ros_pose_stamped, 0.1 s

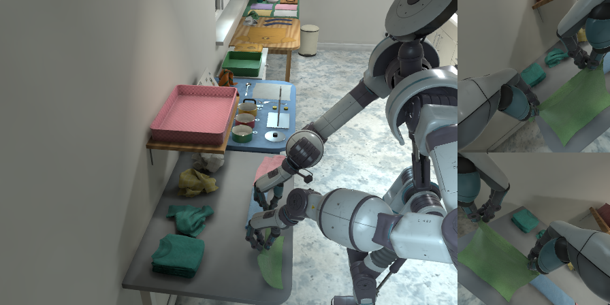R 489 204 934, 1 0 -100, 98 17 1, 0, tips 22 45 155, 30 65 156, 6 62 154. L 487 385 934, 0 1 -100, -98 17 0, 0, tips 21 -48 154, 31 -68 156, 6 -69 154. Base. Camera 456 1285 1892, 13 -82 -56, -99 -15 -1
right_pose: {position: {x: 0.4887, y: 0.2037, z: 0.9344}, orientation: {x: 0.643, y: 0.766, z: 0.000, w: 0.004}}
right_gripper: {position: 0.0000}
right_thumb: {thumb_x: 0.0221, thumb_y: 0.0448, thumb_z: 0.1549}
right_index: {index_x: 0.0299, index_y: 0.0649, index_z: 0.1556}
right_middle: {middle_x: 0.0061, middle_y: 0.0620, middle_z: 0.1544}
left_pose: {position: {x: 0.4870, y: 0.3854, z: 0.9336}, orientation: {x: -0.643, y: 0.766, z: 0.001, w: 0.003}}
left_gripper: {position: 0.0000}
left_thumb: {thumb_x: 0.0212, thumb_y: -0.0485, thumb_z: 0.1540}
left_index: {index_x: 0.0306, index_y: -0.0681, index_z: 0.1560}
left_middle: {middle_x: 0.0059, middle_y: -0.0691, middle_z: 0.1537}
base: {forward: 0.0000, left: 0.0000, turn_left: 0.000}

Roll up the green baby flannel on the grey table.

right_pose: {position: {x: 0.4881, y: 0.2018, z: 0.9572}, orientation: {x: 0.639, y: 0.769, z: -0.001, w: 0.001}}
right_gripper: {position: 0.0005}
right_thumb: {thumb_x: 0.0221, thumb_y: 0.0590, thumb_z: 0.1507}
right_index: {index_x: 0.0291, index_y: 0.0542, index_z: 0.1520}
right_middle: {middle_x: 0.0064, middle_y: 0.0595, middle_z: 0.1533}
left_pose: {position: {x: 0.4856, y: 0.3874, z: 0.9562}, orientation: {x: -0.644, y: 0.765, z: 0.004, w: 0.003}}
left_thumb: {thumb_x: 0.0226, thumb_y: -0.0590, thumb_z: 0.1500}
left_index: {index_x: 0.0290, index_y: -0.0576, index_z: 0.1526}
left_middle: {middle_x: 0.0060, middle_y: -0.0693, middle_z: 0.1533}
base: {forward: -0.0001, left: 0.0000, turn_left: 0.000}
